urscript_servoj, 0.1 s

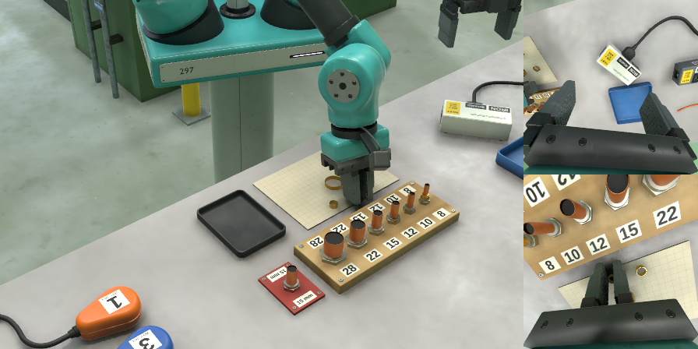R joints -22 58 85 -39 36 -139, 745 9 20, 25 4 -97, 17 -99 0, 11. L joints -9 26 103 -24 57 23, 598 259 192, 0 0 -100, 0 100 0, 94. Camera 1524 -361 729, -76 21 -62, 26 97 0
servoj([-0.3810, 1.0094, 1.4890, -0.6741, 0.6198, -2.4265]) # right
rq_move(224) # right
servoj([-0.1631, 0.4564, 1.7895, -0.4148, 0.9960, 0.4084]) # left
rq_move(0) # left

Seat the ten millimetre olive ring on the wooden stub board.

servoj([-0.3855, 1.0016, 1.4804, -0.6599, 0.6341, -2.4397]) # right
rq_move(254) # right
